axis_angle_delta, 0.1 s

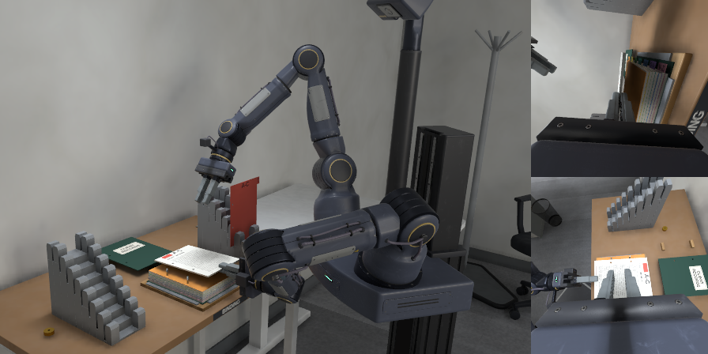R 446 -265 265, 47 38 -80, 62 -78 0, 18. L 401 -172 84, 62 -78 -5, -3 4 -100, 3. Base. Camera 718 1175 746, -29 -92 -27, -95 29 4

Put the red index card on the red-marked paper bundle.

right position: -0.4 -1.0 0.7; rotation: 0.63 -0.78 0.00 1.6; gripper: 1.4
left position: 0.3 0.3 0.0; rotation: -0.82 -0.56 0.06 0.2; gripper: 0.0
base: 0.0 0.0 0.0
